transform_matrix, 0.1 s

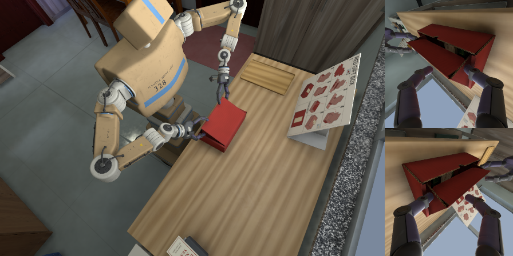R 377 -96 118, 41 70 -58, -14 68 72, 64, tips 0 -39 145, 0 41 146. L 380 91 118, 40 -71 -58, 16 67 -72, 63, tips 0 38 146, 0 -41 147. Base. Camera 628 -449 962, -32 33 -89, 84 54 -10
right matrix: -0.902 -0.143 0.408 0.377 0.212 0.677 0.705 -0.096 -0.378 0.722 -0.580 0.118; gripper: 0.064; thumb: 0.000 -0.039 0.145; index: 0.000 0.041 0.146
left matrix: -0.905 0.156 0.397 0.380 -0.196 0.675 -0.711 0.091 -0.379 -0.721 -0.580 0.118; gripper: 0.063; thumb: 0.000 0.038 0.146; index: 0.000 -0.041 0.147
base: 0.000 0.000 0.000

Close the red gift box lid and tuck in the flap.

right matrix: -0.911 -0.042 0.411 0.381 0.227 0.780 0.583 -0.087 -0.345 0.624 -0.701 0.115; gripper: 0.049; thumb: 0.000 -0.030 0.145; index: 0.000 0.042 0.146
left matrix: -0.913 0.052 0.404 0.383 -0.214 0.783 -0.584 0.081 -0.347 -0.620 -0.704 0.115; gripper: 0.049; thumb: 0.000 0.032 0.145; index: 0.000 -0.040 0.147
